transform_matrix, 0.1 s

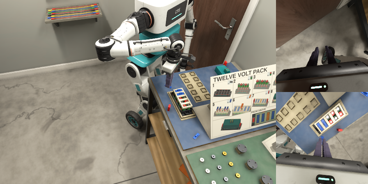R 348 -321 962, -1 0 -100, 19 -98 0, 5. L 109 331 369, 0 0 -100, 57 -82 0, 30. Base. Camera 689 -947 1672, -45 50 -74, 74 67 0
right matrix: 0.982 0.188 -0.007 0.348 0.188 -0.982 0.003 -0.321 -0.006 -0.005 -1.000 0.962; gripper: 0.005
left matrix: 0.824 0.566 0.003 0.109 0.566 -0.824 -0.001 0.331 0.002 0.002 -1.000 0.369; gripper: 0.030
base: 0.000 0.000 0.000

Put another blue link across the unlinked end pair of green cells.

right matrix: 0.893 0.451 -0.004 0.390 0.451 -0.893 -0.001 -0.329 -0.003 -0.001 -1.000 0.968; gripper: 0.000
left matrix: 0.824 0.566 0.003 0.110 0.566 -0.824 -0.001 0.331 0.002 0.002 -1.000 0.369
